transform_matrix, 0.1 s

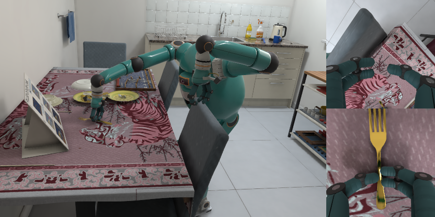R 673 -71 7, 5 -4 -100, -66 -75 0, 2, tips 0 -12 129, 12 8 130, -12 8 130. L 401 498 289, 0 0 -100, 94 34 0, 21, tips 0 20 130, 12 -18 130, -12 -18 130. Base. Camera 1019 1343 690, -44 -81 -38, -89 45 6
right matrix: 0.750 -0.660 0.048 0.673 -0.659 -0.751 -0.041 -0.071 0.063 -0.001 -0.998 0.007; gripper: 0.002; thumb: 0.000 -0.012 0.129; index: 0.012 0.008 0.130; middle: -0.012 0.008 0.130
left matrix: -0.342 0.940 -0.004 0.401 0.940 0.342 -0.002 0.498 0.000 -0.004 -1.000 0.289; gripper: 0.021; thumb: 0.000 0.020 0.130; index: 0.012 -0.018 0.130; middle: -0.012 -0.018 0.130
base: 0.000 0.000 0.000

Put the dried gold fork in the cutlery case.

right matrix: 0.750 -0.660 0.048 0.673 -0.659 -0.751 -0.041 -0.071 0.063 -0.001 -0.998 0.009; gripper: 0.000; thumb: 0.000 -0.008 0.128; index: 0.012 0.005 0.129; middle: -0.012 0.006 0.129
left matrix: -0.342 0.940 -0.004 0.401 0.940 0.342 -0.002 0.498 0.000 -0.005 -1.000 0.289; gripper: 0.022; thumb: 0.000 0.021 0.130
